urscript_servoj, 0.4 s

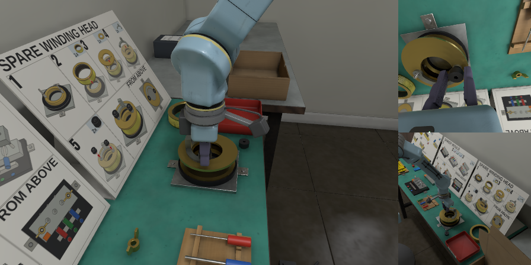R joints 55 35 26 118 -37 39 -24, 422 -256 856, 0 1 -100, -6 100 1, 31. Torso joints 473. Camera 370 122 1171, 13 -82 -56, -99 -16 -1
servoj([0.9649, 0.6027, 0.4562, 2.0540, -0.6371, 0.6834, -0.4265])
rq_move(145)
set_torso([0.473])

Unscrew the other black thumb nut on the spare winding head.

servoj([0.7813, 0.5895, 0.2265, 2.0072, -0.4009, 0.6656, 0.2745])
